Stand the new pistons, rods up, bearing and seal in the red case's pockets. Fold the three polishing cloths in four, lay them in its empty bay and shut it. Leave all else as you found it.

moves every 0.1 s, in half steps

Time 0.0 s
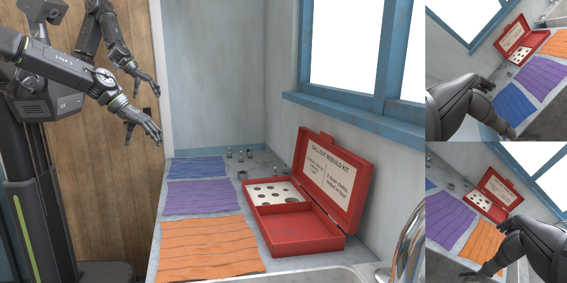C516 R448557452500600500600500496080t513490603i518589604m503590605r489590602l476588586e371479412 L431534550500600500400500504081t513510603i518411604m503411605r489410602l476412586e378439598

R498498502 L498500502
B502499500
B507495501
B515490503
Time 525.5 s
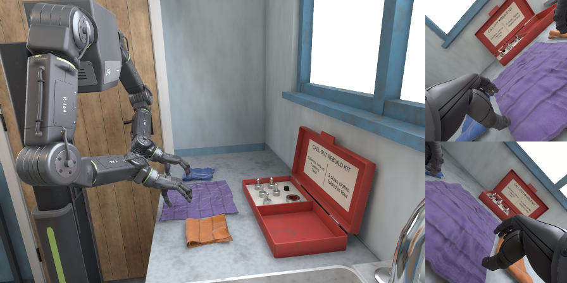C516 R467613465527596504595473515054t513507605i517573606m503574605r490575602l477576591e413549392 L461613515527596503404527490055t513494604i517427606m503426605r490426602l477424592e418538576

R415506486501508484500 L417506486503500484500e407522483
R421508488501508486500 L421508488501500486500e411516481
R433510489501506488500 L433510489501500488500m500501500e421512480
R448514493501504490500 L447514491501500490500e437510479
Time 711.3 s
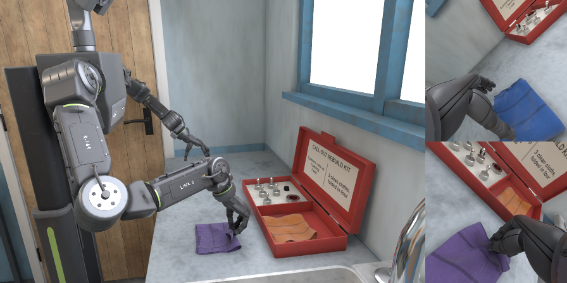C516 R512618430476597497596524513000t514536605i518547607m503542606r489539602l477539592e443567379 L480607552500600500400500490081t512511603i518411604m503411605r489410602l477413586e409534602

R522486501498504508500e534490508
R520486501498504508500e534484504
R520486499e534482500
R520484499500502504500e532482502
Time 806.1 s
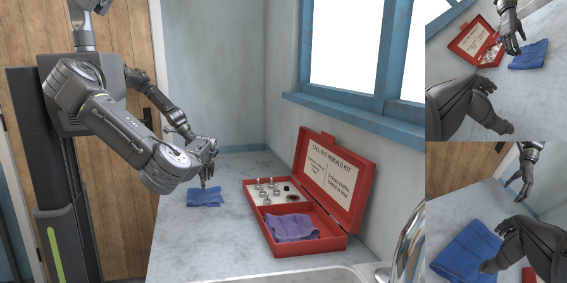C516 R488612496500600501495499600066t513500605i518578605m504578605r490579602l476579590e472558401 L478603549504600497416505554072t513503604i517418605m504418605r490418602l476418589e410520605

R494530500 L493498522500488500500
R496526498 L495498516
R496516498500500500500 L497498510500494498500
R498508498
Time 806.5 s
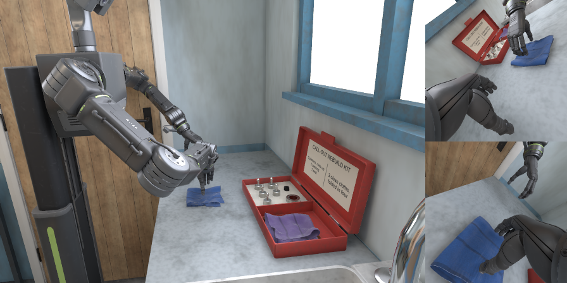C516 R488616496500600501494499600066t513500605i518578605m504578605r490579602l476579590e471560402 L477603552505600497413505549072t513503604i517418605m504418605r490418602l476418589e408519605

hold
L498500498500500500500
hold
hold
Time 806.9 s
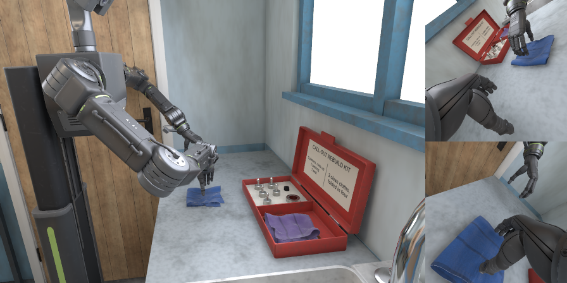C516 R488617496500600501494499600066t513500605i518578605m504578605r490579602l476579590e471560402 L477603552505600497413506549072t513503604i517418605m504418605r490418602l476418589e408519605

L498498496
hold
R498498498
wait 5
L498498496
hold
hold
hold
R498506498
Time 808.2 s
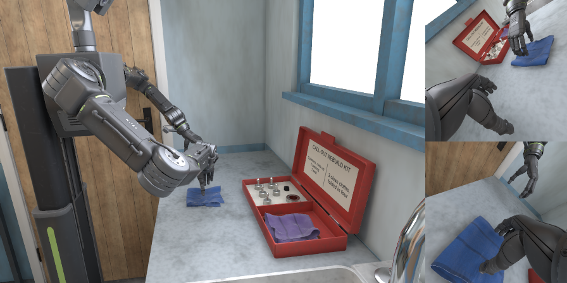C516 R488617496500600501494499600066t513500605i518578605m504578605r490579602l476579590e471560402 L477603552505600497413506549072t513503604i517418605m504418605r490418602l476418589e408519605

R498512496
R498516496
R498518496
R498518496
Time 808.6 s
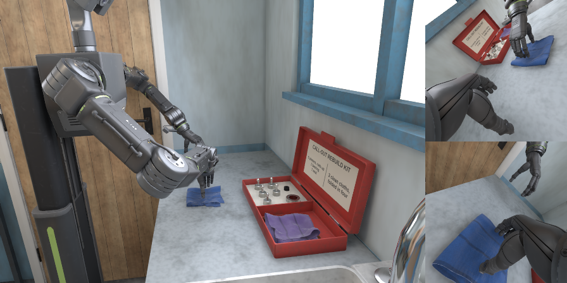C516 R487619495499600501494499600066t513500605i518578605m504578605r490579602l476579590e470561402 L477603552505600497413506549072t513503604i517418605m504418605r490418602l476418589e408519605

R498518494
R496516496
R496512496
R498508498
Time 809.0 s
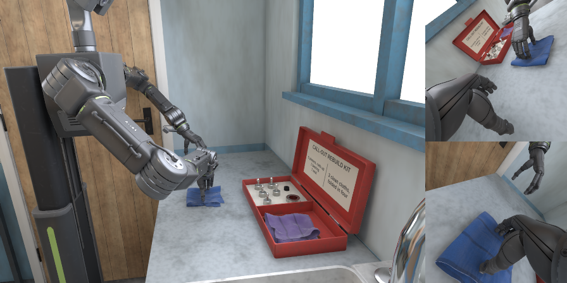C516 R487622495500600501494499600066t513500605i518578605m504578605r490579602l476579590e469562402 L477603552505600497413506549072t513503604i517418605m504418605r490418602l476418589e408519605

R498508498
R498506498
R498506498
R498504498
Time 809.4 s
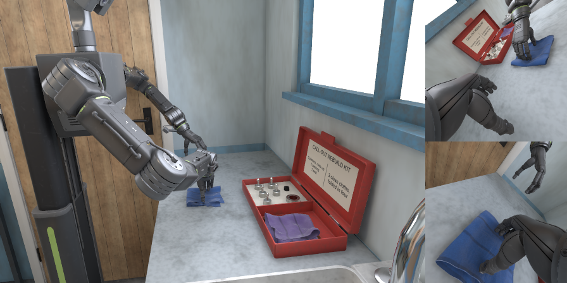C516 R487623495500600501494499600066t513500605i518578605m504578605r490579602l476579590e469562403 L477603552505600497413506549072t513503604i517418605m504418605r490418602l476418589e408519605

R498502496
R500502494500502500500
R499500488500506500500
R501500480502514500500
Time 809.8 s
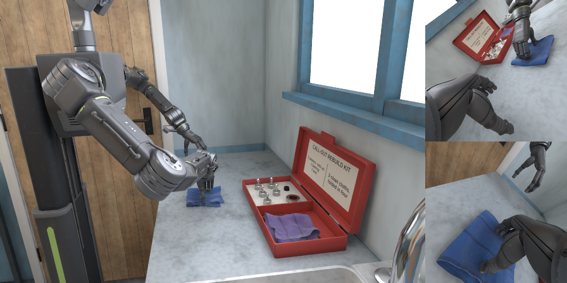C516 R487624494500600501496499600065t513500605i518578605m504578605r490579602l476579590e469562402 L477603552505600497413506549072t513503604i517418605m504418605r490418602l476418589e408519605

R502500468502520500500
R506500462500526500500
R506500458500528500500
R506500458500528500500t500500499
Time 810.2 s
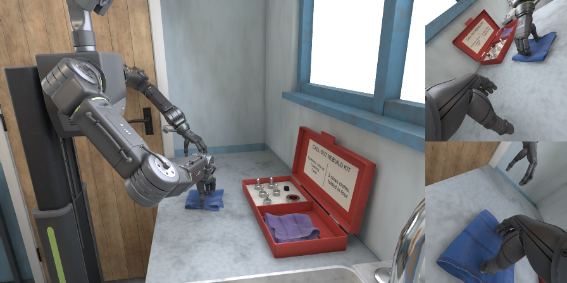C516 R488624489500600501509499600065t512500605i518578605m504578605r490579602l476579590e465563397 L477603552505600497413506549072t513503604i517418605m504418605r490418602l476418589e408519605

R506500458500528498500
R504500458500528498500
R504500456500530500500t500499500
R506500456500530500500
